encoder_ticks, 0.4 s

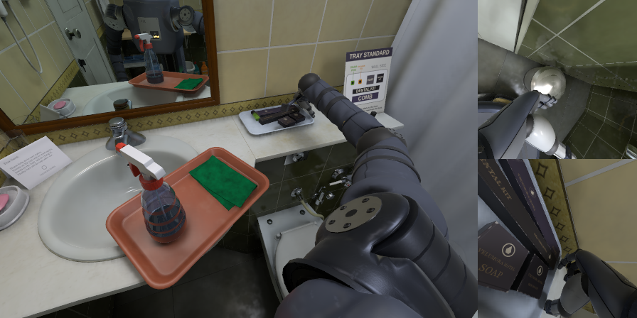R joints 33 71 -18 59 34 -58 -2, 475 -812 837, -24 -52 -82, 90 -43 0, 44, tips 14 6 124, 15 87 125, 6 44 74, -10 40 66, -22 39 59. L joints -37 38 -25 92 74 8 89, 260 243 483, 69 -70 -20, -22 -46 86, 96, tips 15 12 123, 21 -106 124, 4 -106 125, -13 -107 122, -28 -104 102. Torso joints 567. Base. Head -44 43. Camera 110 -58 1284, 53 -51 -68, -69 -72 0
2422,2861,1839,2722,2437,1388,2027,44,14,6,124,15,87,125,6,44,74,-10,40,66,-22,39,59,1624,2484,1758,3096,2893,2141,3062,96,15,12,123,21,-106,124,4,-106,125,-13,-107,122,-28,-104,102,567,0,0,2048,1549,2536

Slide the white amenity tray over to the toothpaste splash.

2435,2817,1817,2859,2357,1266,2140,44,15,6,124,15,87,125,6,44,75,-10,40,66,-21,39,60,1624,2483,1759,3096,2893,2140,3062,96,15,12,123,21,-106,124,4,-106,125,-13,-107,122,-28,-104,102,567,0,0,2048,1550,2535
